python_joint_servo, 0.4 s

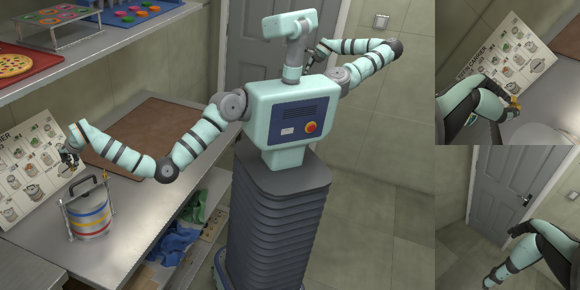R joints 103 103 -105 123 -133 63 -98, 457 -383 1169, 22 27 -94, 77 -63 0, 81, tips 13 -10 103, 18 89 104, 3 90 105. L joints -25 50 77 82 84 -103 19, 89 782 1084, 1 0 -100, -68 -74 0, 4, tips 13 -27 105, 13 -50 106, 6 -38 53. Torso joints 360. Base. Camera -1001 659 1884, 76 -30 -57, -34 -94 4
right.servo_j([1.795, 1.793, -1.836, 2.141, -2.327, 1.097, -1.711])
right.gripper.move(0.081)
right.move_thumb(0.013, -0.010, 0.103)
right.move_index(0.018, 0.089, 0.104)
right.move_middle(0.003, 0.090, 0.105)
left.servo_j([-0.429, 0.873, 1.342, 1.437, 1.466, -1.794, 0.333])
left.gripper.move(0.004)
left.move_thumb(0.013, -0.027, 0.105)
left.move_index(0.013, -0.050, 0.106)
left.move_middle(0.006, -0.038, 0.053)
torso.move(0.360)
base.move(0.000, 0.000, 0.000)

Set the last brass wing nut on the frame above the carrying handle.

right.servo_j([1.796, 1.794, -1.835, 2.141, -2.327, 1.099, -1.713])
left.servo_j([-0.500, 0.996, 1.515, 1.091, 1.473, -1.748, 0.072])
left.gripper.move(0.000)
left.move_thumb(0.014, -0.037, 0.102)
left.move_index(0.015, -0.040, 0.103)
base.move(0.000, 0.000, 0.001)
